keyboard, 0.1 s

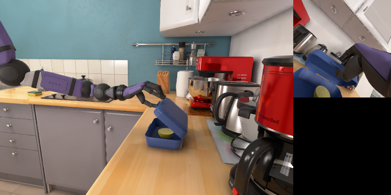R 50 159 637, 80 57 -20, 55 -82 -13, 34, tips 15 23 122, 21 72 123, 4 72 123, -12 72 119, -28 74 108. Base. Camera 1210, 0 22 97, 100 -1 0

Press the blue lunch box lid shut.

> a6 f12 w1 z5 thumb 0 -1 0 index 0 1 0 middle 0 1 0 ring 0 1 0 little 0 1 0
